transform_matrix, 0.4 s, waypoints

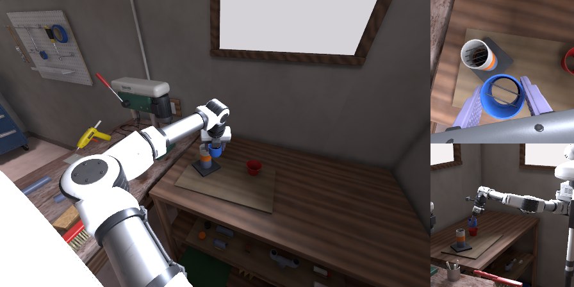R 741 362 185, 32 23 -92, 58 -81 0, 55. Base. Camera 244 47 618, 69 44 -57, 53 -85 0
matrix: 0.749 0.583 0.315 0.741 0.537 -0.813 0.226 0.362 0.388 0.000 -0.922 0.185; gripper: 0.055
base: 0.000 0.000 0.000

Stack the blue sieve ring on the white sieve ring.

matrix: 0.718 0.627 0.302 0.762 0.577 -0.779 0.246 0.424 0.389 -0.002 -0.921 0.206; gripper: 0.045
